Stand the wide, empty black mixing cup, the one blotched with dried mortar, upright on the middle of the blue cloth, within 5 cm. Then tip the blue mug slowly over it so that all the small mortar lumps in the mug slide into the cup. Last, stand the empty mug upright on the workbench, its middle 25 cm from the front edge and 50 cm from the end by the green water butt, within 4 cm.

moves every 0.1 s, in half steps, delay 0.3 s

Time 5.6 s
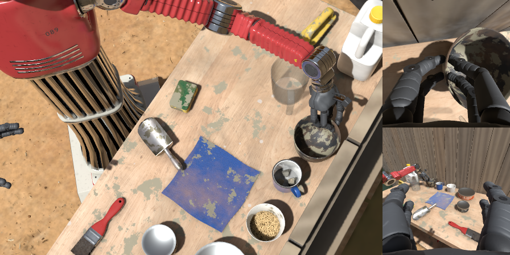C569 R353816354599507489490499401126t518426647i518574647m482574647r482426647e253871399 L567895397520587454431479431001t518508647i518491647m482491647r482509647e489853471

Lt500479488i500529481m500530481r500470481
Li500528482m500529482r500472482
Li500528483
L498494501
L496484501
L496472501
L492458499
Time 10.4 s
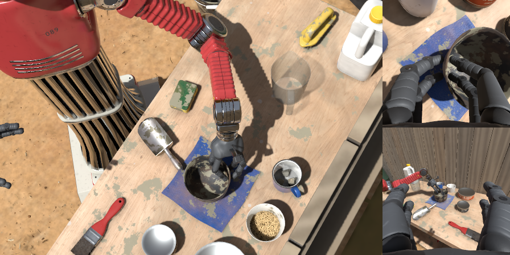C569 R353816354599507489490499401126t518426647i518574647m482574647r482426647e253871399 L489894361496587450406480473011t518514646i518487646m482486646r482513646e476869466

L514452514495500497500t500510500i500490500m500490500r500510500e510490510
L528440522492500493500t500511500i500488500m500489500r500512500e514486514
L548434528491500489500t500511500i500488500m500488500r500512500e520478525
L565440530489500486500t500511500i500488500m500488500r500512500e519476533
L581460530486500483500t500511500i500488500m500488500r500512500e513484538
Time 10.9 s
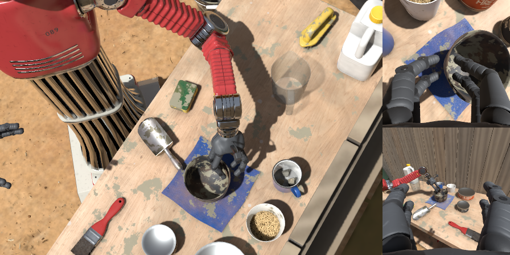C569 R353816354599507489490499401126t518426647i518574647m482574647r482426647e253871399 L491889362497586449406480473028t518522647i518479646m482478647r482521647e477868467

L591484530486500483500t500511500i500488500m500488500r500512500e504494537
L594510522486498483500t500511500i500488500m500488500r500512500e497502531
L594530515486498483500t500512500i500488500m500488500r500512500e490510523
L577544507489500486500t500512500i500488500m500488500r500512500e486516511
L560546501490500488500t500511500i500488500m500488500r500512500
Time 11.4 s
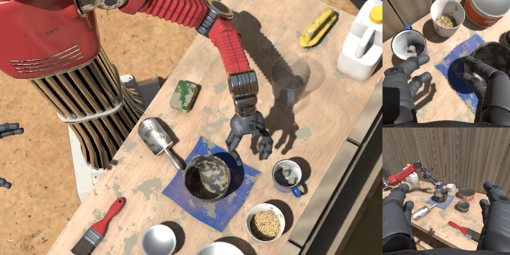C569 R353816354599507490490499401126t518426647i518574647m482574647r482426647e253871399 L509877370508579440404490475063t518540647i518461647m482461647r482539647e481863476

L536538497492498491500t500510500i500489500m500489500r500511500
L519528495
L507512497
hold
hold
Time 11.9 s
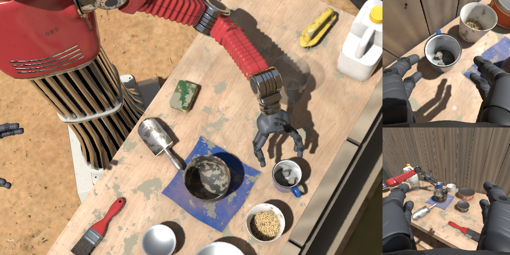C569 R353816354599507489490499401126t518426647i518574647m482574647r482426647e253871399 L529887371517571432403499475098t518557647i518443647m482443647r482557647e478866479

hold
L502506493499500498500
L506514485
L509526473
L511536463t500498500i500501500
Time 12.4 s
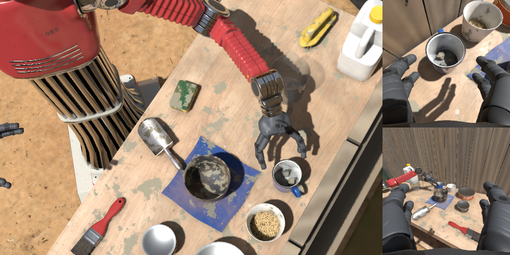C569 R353816354599507489490499401126t518426647i518574647m482574647r482426647e253871399 L530889370518571432403499474105t518561647i518440647m482439647r482561647e478867478

L513538462499500498500t500494500i500504500m500503500r500497500
L509532467
L505522478i500504500m500503500
L503510488i500504500m500504500r500497500
Li500504500r500497500
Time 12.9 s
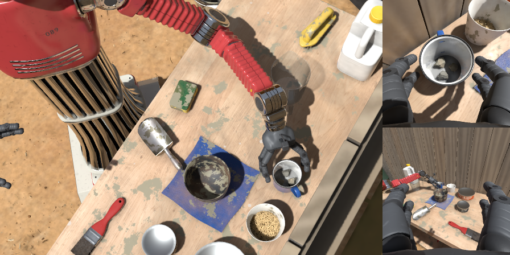C569 R353816354599507489489499401126t518426647i518574647m482574647r482426647e253871399 L532897362518570431403500475102t518558647i518441647m482440647r482560647e478867471

Lt500499500m500504500r500497500
Lt500498500r500497500
Lt500495500i500509500m500509500r500491500
L500498500t500501500i500501500m500500499r500500499
Lt500499500i500503500m500502500r500499500
Lt500498500i500503500m500503500r500498500
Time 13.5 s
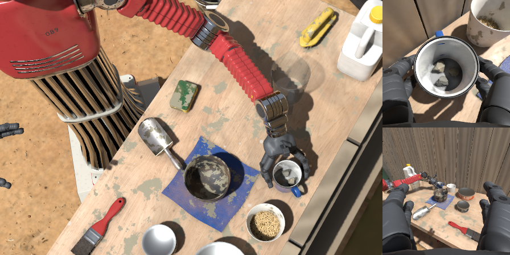C569 R353816354599507489490499401126t518426647i518574647m482574647r482426647e253871399 L533900359518570431403500475091t518554647i518447647m482446647r482555647e477868467

Lt500496500m500505500r500495500
Lt500496500i500504500
Lt500496500i500504500m500505500r500496500
Li500504500m500505500r500495500
Lt500497500i500505500m500505500r500495500
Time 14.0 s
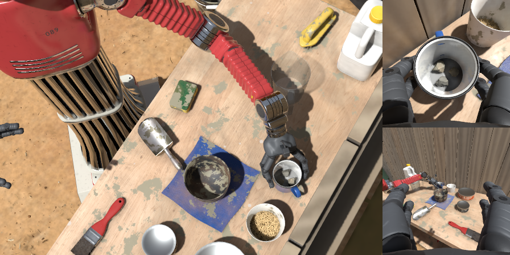C569 R353816354599507489490499401126t518426647i518574647m482574647r482426647e253871399 L533901358518570431403500474081t518550647i518453647m482452647r482550647e477868467

Lt500497500i500505500m500499500r500500499
Lt500497500i500499500
Lt500497500i500506500m500507500r500493500
Lt500490499i500517498m500518498r500482499
Lt500483498i500528495m500528496r500473497
Lt500482498i500528494m500528495r500473496
Lr500473496
Lt500484498
L498496501
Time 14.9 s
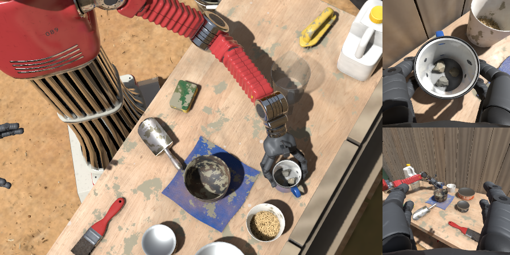C569 R353816354599507489490499401126t518426647i518574647m482574647r482426647e253871399 L533901358518570431403500474071t518544647i518457647m482456647r482545646e477868467

L498486501i500527495e497502497
L496472501
L492458499
L489452499
L489456499
L492466499
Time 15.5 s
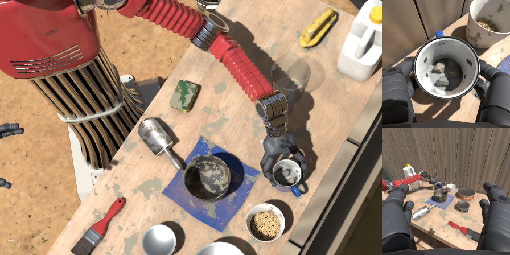C569 R353816354599507489490499401126t518426647i518574647m482574647r482426647e253871399 L533898358518570431403500474069t518543646i518458647m482457647r482544646e477868467

L496480501
hold
hold
hold
L496490501501498504500
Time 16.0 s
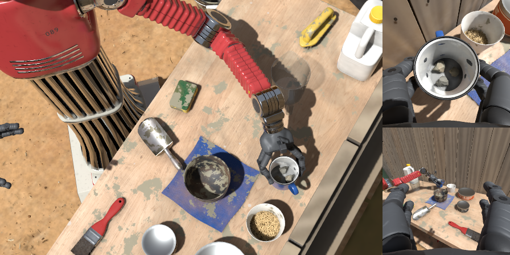C569 R353816354599507489490499401126t518426647i518574647m482574647r482426647e253871399 L531889358518570431403500474069t518543646i518458647m482457647r482544646e479866468

L490480500502496509500
L484466500504492515500e503496485
L477454500505486519500
L468448498507484525500
L459444497508482529500
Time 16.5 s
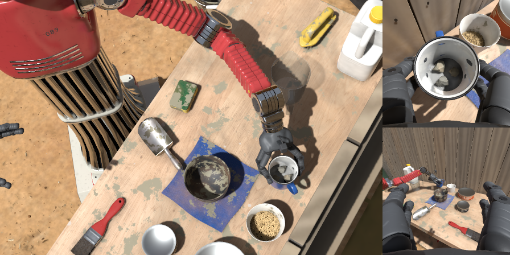C569 R353816354599507489490499401126t518426647i518574647m482574647r482426647e253871399 L529887358517572433404496472069t518543646i518458647m482457647r482544646e480865467

L453446496507482531500
L449448497508480532500e500492464
L446454497508480532500e496496463
L441458496508480532500e494496464
L438466496509482531500e492500465
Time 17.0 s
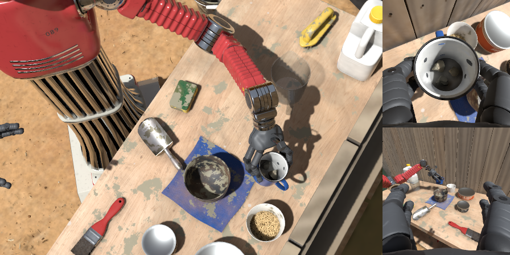C569 R353816354599507489490499401126t518426647i518574647m482574647r482426647e253871399 L519874357508579439414475456069t518543646i518458647m482457647r482544646e482862461

L438470496508482529500e488502466
L438476496507482531500e490502475
L433476497508480532500e501494489
L432484498508480532500e511488501
L432488495508480532500e513486507
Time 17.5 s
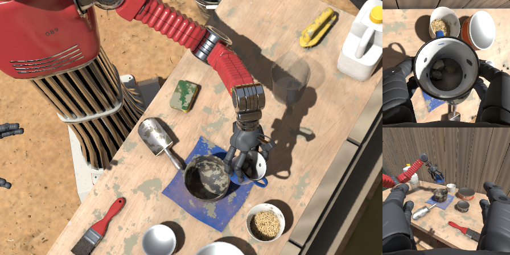C569 R353816354599507489490499401126t518426647i518574647m482574647r482426647e253871399 L502865356495584446434457439069t518543646i518458647m482457647r482544646e480862451

L433494497508482532500e507494505
L432500495508482532500e501500504
L432508495508480532500e497506505
L435512499507480531500
L440518499507482531500
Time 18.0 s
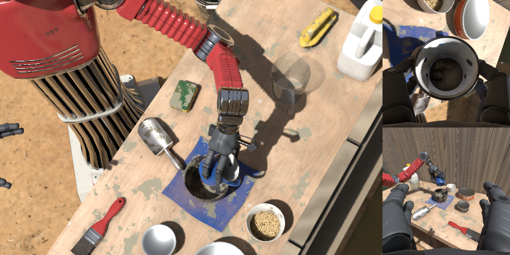C569 R353816354599507489490499401126t518426647i518574647m482574647r482426647e253871399 L483863355479584450462446425069t518543646i518458647m482457647r482544646e481859450

L448522499505484532500
L463522499504488530500
L476522502501490530500
L491512502497494528500
L501508504496498527500
